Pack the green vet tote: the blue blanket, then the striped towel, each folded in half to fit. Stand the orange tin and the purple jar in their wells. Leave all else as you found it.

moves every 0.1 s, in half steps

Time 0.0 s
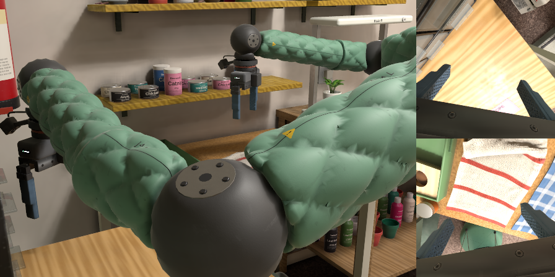C517 R528585585500600500548500588110e643550633 L433590441500600500548500588110e507546338

R502498501 L502496501
R502494501 L502494501
R502488500e491494496 L502486501e493496514
R502478500e491484496 L502476500e493484514
R502466500e491472496 L502464500e495474514
R504456501e491464496 L504456501e494468516
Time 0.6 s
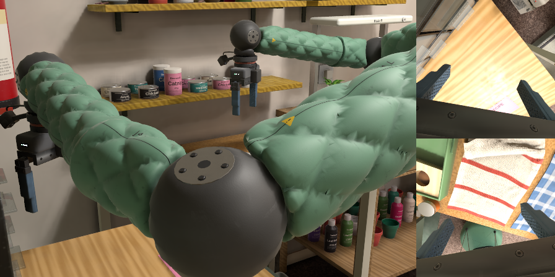C517 R528581585500600500548500588110e643546633 L433586441500600500548500588110e507542338

R504448501e491460496 L504448501e494462516
R504442501e489456497 L504440501e492458517
R502448500e489458497 L502444500e494460516
R502450500e489456497 L502448501e494460516
R502454500e491460496 L502454501e494462516
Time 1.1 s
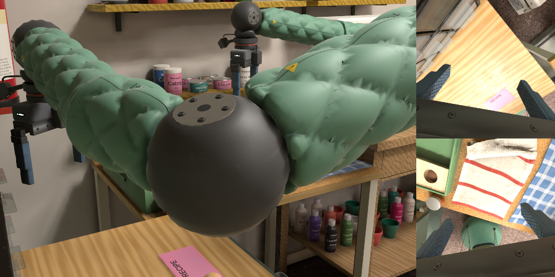C517 R528568585500600500548500588110e643534633 L433573441500600500548500588110e507531338

R502450501e491458496 L502450501e494460516
R502452501e491460496 L504450499e493460514
R504456501e491462496 L504454499e493464514
R504458501e491464496 L502456501e494466516
R502456501e491462496 L502456501e492466518
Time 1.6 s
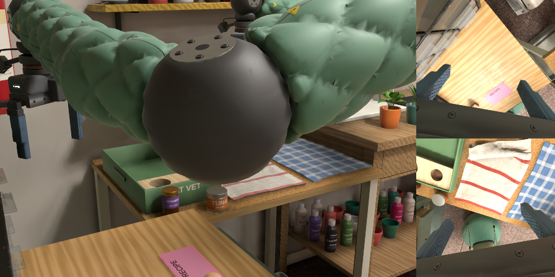C517 R528557585500600500548500588110e643523633 L433562441500600500548500588110e507519338

R502456500e488460495 L502454501e494462516
R502454500e488460495 L504452499e494462516
R504454499e491460496 L504452501e494462516
R504452501e491460496 L502450501e492462517
R502452501e489460497 L502450501e492462517
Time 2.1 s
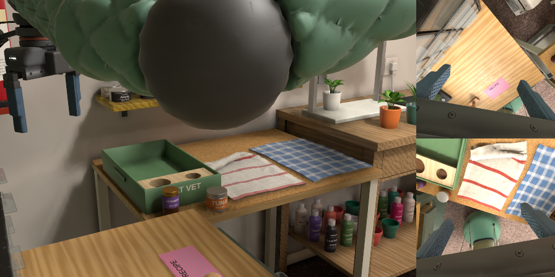C517 R528545585500600500548500588110e643512633 L433550441500600500548500588110e507508338

R502458501e488464495 L504456501e494466516
R502456501e488462495 L504456501e494464516
R504452501e489458497 L502452501e492462517
R504454501e489462497 L502454500e492464517
R504460499e488466495 L504458499e494468516
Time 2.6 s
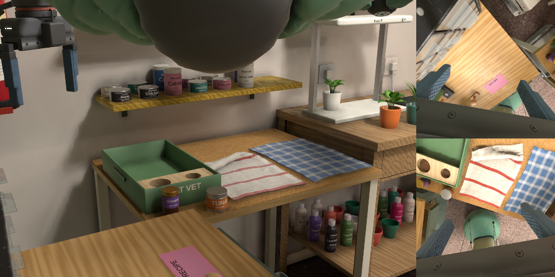C517 R528534585500600500548500588110e643501634 L433539441500600500548500588110e507497338

R502460500e488466495 L504458501e494468518
R502458501e488462495 L502456501e492464518
R502466501e490466494 L502464501e494468518
R504478501e490476494 L504476501e494480518
L504488501e492494518
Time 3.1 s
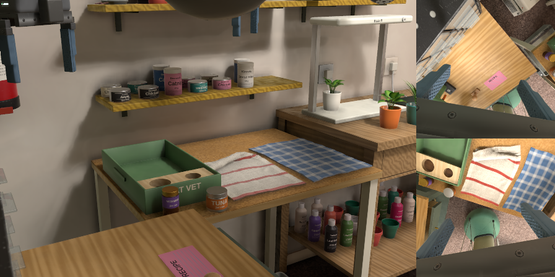C517 R528526585500600500548500588110e643491633 L433531441500600500548500588110e507488338

hold
R502496501
hold
hold
R506500500500502500460 L510498508500502500460
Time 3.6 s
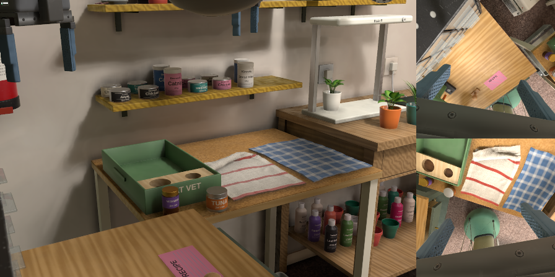C517 R528526585500600500548500588110e643491633 L433531441500600500548500588110e507487338

R511504501500506502500 L519502516500506502500
R516514504500512502500 L530510529500512502500
R522520507500518502500 L541518541500518502500
R527530508500524502500 L556528556500524502500
R531536507500528502500 L566534566500528502500
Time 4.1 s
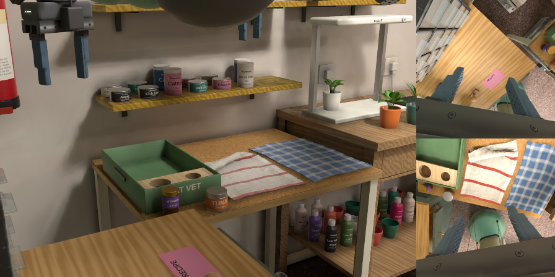C517 R531531586499600501558500581070e648493634 L441535450499600501558500581070e507490340

R534542506500530502500 L572538572500530502500
R537542507502532501500 L576538578502532501500
R537544509502534501500 L578538577502534501500e488532551
R535542508500534502500 L578540577502534501500e489532552
R535542508500532502500 L576540578502532501500e490534556
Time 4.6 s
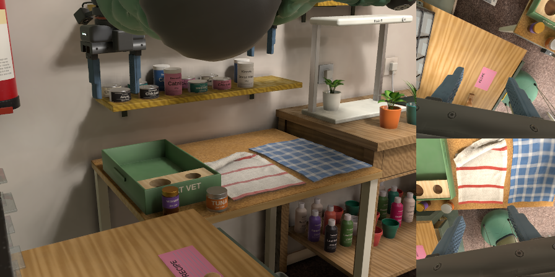C517 R540542587498600502579500562070e658497634 L459546468498600502579500562070e505498348

R535542508502532501500 L576540578502532501500
R534542506502532501500 L575538576502532501500
R534544506502532501500 L575538576502532501500
R534542506502532501500 L575538574502532500500
R534542506502532501500 L575540574502534500500
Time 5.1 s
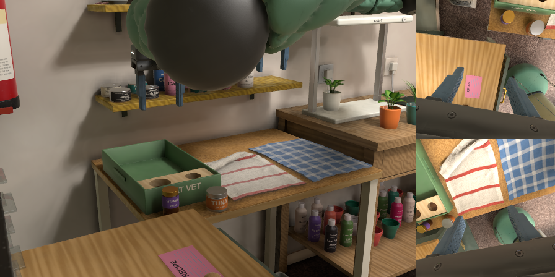C517 R548554589498600505593500537070e667501633 L479557488498600504593500537070e504507362

R534542506502532501500 L575540574502532501500
R534540506502532501500 L573540574504532501500
R534542506502534501500 L575540574504532501500e498530571
R534542504504534499500 L575540574502532500500
R534544504504532499500 L575540576502534500500
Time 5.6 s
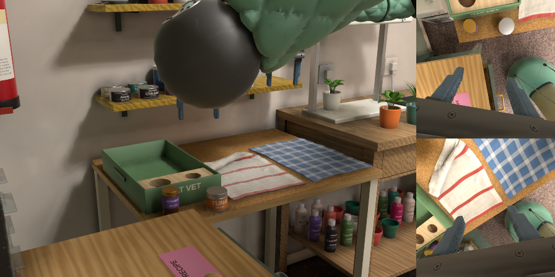C517 R557566591499600507600500508070e675504632 L498568508499600507600500508070e504515378

R532542504502530500500 L572540572504532499500
R534542504502532501500 L574540572504532501500
R534540504502534501500 L574538572504532501500
R534540504504532499500 L572538572504532499500
R534542504504532499500 L573540574502532500500
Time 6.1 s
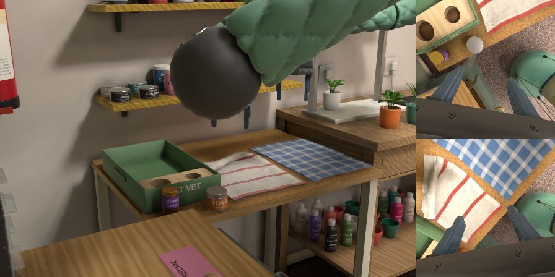C517 R565577593502600510598500479070e682508631 L516579528502600509598500479070e507523396

R534542504502532500500 L572540572502532500500
R533540506502532500500 L573538574504532499500e514518587
R534542504502532500500 L575540574504534499500
R532540504504532499500 L572538572504532499500
R532540504504532499500 L571538568502532500500
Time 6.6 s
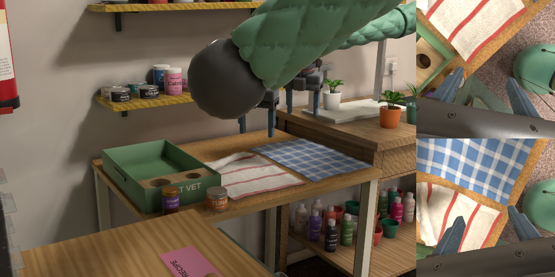C517 R574589595505599510588500452070e688511629 L535590547505599510588500452070e511529417

R530538503502530500500 L569536567501530498500
R527532501502526500500 L560530557501526498500
R523526502501522498500 L549524547504520499500
R515516500501514498500 L532514529502514500500
R510508498500508500500 L521508519502510500500
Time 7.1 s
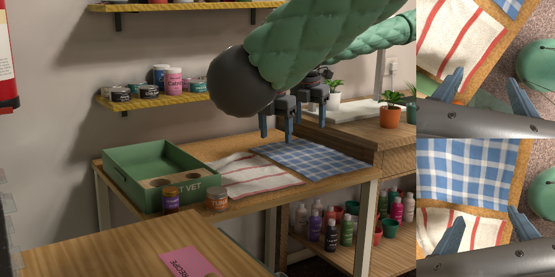C517 R580597596509599510575500434070e692513627 L549598561509599510576500435070e517532432

R505502497500504500500 L508502506
L504498501
hold
hold
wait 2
R503494495 L501494496
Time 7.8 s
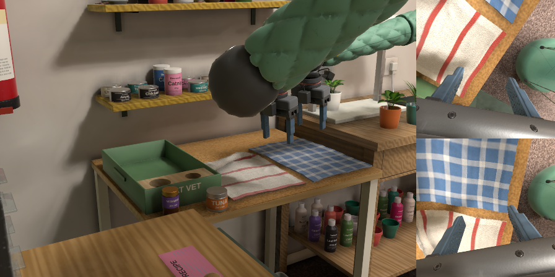C517 R580598596509599510574500433070e693513627 L550599563509599510574500433070e518532434

hold
hold
hold
hold
B503500497
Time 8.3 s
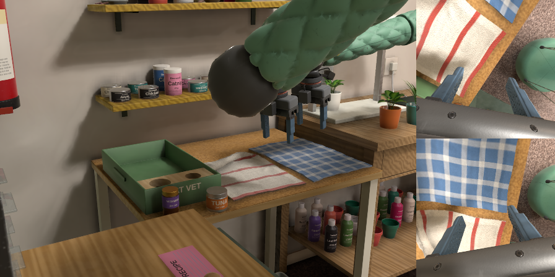C517 R580598596509599510574500433070e693513627 L550598562509599510574500433070e518532434

B508501491
B513501484
B518501478
B524501472
B529502467
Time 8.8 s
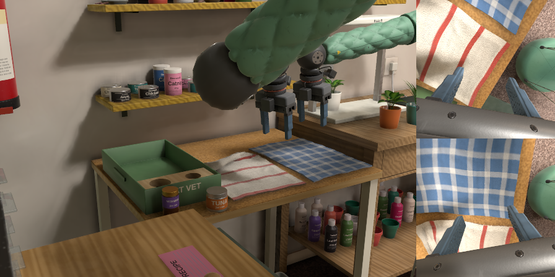C517 R584598605510599509569500428070e697514628 L551598574510599509569500428070e511532446

B531502463
B534502460
L503496495 B534501460
B536501458
B534501460
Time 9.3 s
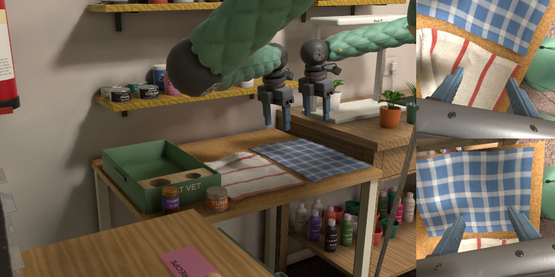C517 R591598623511599508558500419070e707513629 L555598597511599508558500419070e497532475

B533502461
B531502464
B527502469
B522501474
B517501480
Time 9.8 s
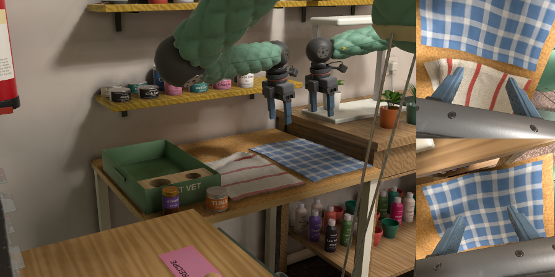C517 R599598636512599506549500413070e715513629 L560598614512599507549500413070e488532501

B512500486
hold
hold
hold
hold
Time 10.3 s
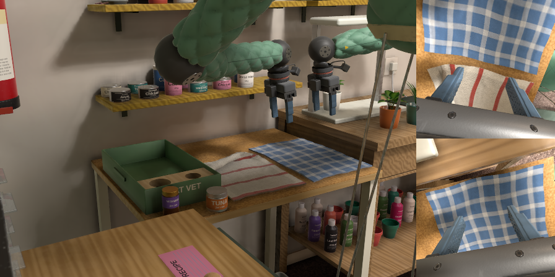C517 R601597638512599506547500412070e717513629 L561598617512599507547500412070e487532507

hold
hold
hold
hold
hold
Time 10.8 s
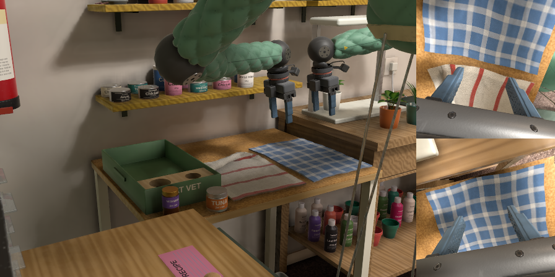C517 R600598638512599506547500412070e717513629 L561598617512599506547500412070e487532507

hold
R501506498503500495500 L501508498501500498500
R502520500506500490500 L504524499504500493500
R504542501510500483500 L506546500507500488500
R507558502512500476500 L509564504510500483500
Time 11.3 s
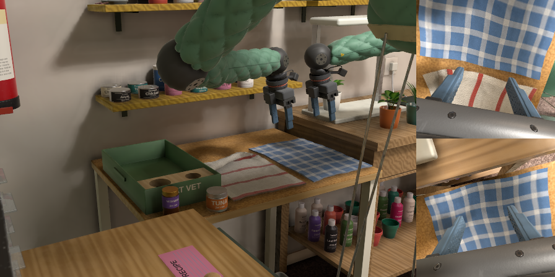C517 R601604639520597511547500412070e713516629 L562605618518598510547500412070e488535504

R509568504516498473500 L511578503510498481500
R509572504517498471500 L513582503512498481500
R509572504517498471500 L513578503512500482500
R509572504516500473500 L511574503511500485500
R507572502512500481500 L507568502508500490500
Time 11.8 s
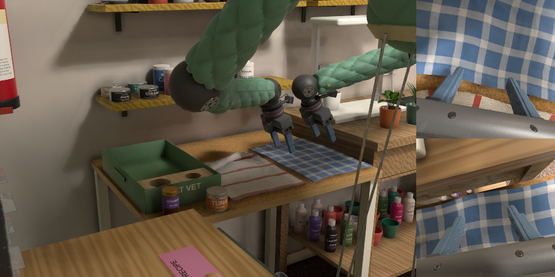C517 R604624641543587523548500412070e699528627 L565626619533593518548500412070e495546497

R504566501507500488500 L502560500505500495500
R504554499 L501548498501500498500
R501544496 L500534498
R500526498 L501520498
R500514498 L499512496
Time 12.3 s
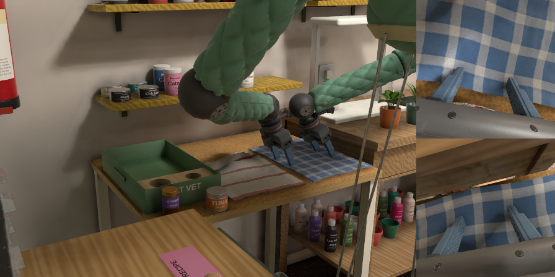C517 R604635641547585525548500412070e693534624 L565636619534592519548500412070e500550496

hold
hold
R498504499500500500490 L499504496500500500490
R497504497500500500490 L499504496500500500490
R499502496500498500490 L499504496500500500490
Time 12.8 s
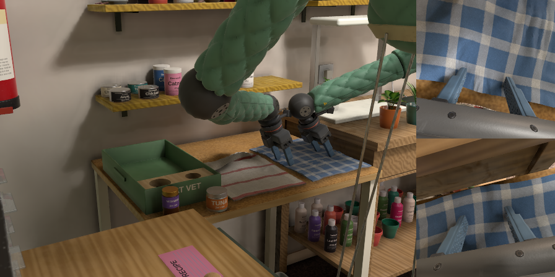C517 R604635641547584526548500412061e692534624 L565636619535592519548500412060e500550496

R501502498500498500490 L500504498500500502490
R501504498500500502490 L499504496500498502490
R499502496500500502490 L497504497500498502490
R501502498498500500490 L497504497500500500490
R501502498498500500490 L500504498500500500490
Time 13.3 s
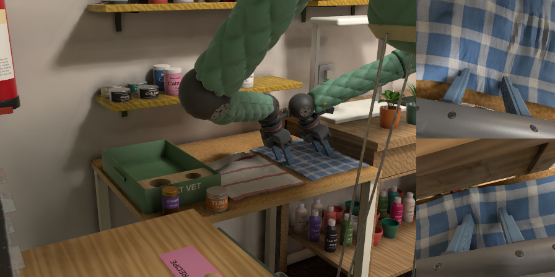C517 R604635641547585525548500412033e692534624 L565636619535592519548500412050e500550496

R500502498500500502490 L499504496500500502490
R499502496500500502490 L497504497500500502490e501494512
R501502496500500500490 L499504496500500502490e501496512
R501502498500500500490 L499504496498500500490
R501502498500500500490 L499504496500500500490
